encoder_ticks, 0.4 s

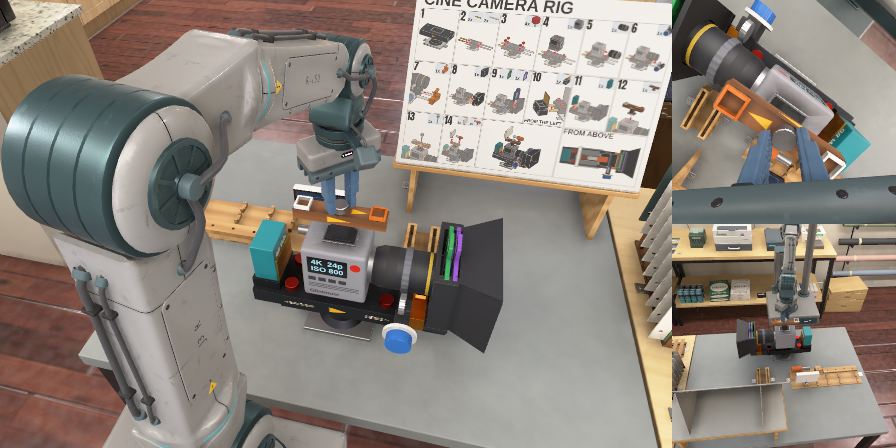R joints 9 -1 -1 113 0 68 129, 422 -64 293, 0 0 -100, -65 76 0, 24. Torso joints 580. Base. Camera -112 -196 795, 68 18 -71, 23 -97 -2
2149,2032,2035,3335,2047,2825,3517,24,580,0,0,2048

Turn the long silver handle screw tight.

2151,2032,2036,3336,2047,2825,3645,14,580,0,0,2048
